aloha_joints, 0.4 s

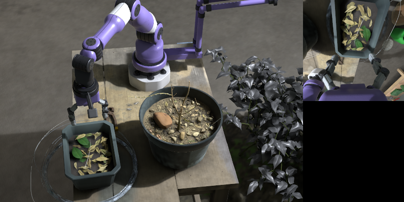R joints 32 34 66 0 80 -44, 339 -212 160, 0 0 -100, 21 -98 0, 78. Camera 1344 -163 1200, -71 9 -70, 12 99 1
[0.560, 0.589, 1.152, -0.007, 1.398, -0.766, 0.96]

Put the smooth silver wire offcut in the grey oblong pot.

[0.561, 0.452, 1.210, -0.014, 1.479, -0.760, 1.00]
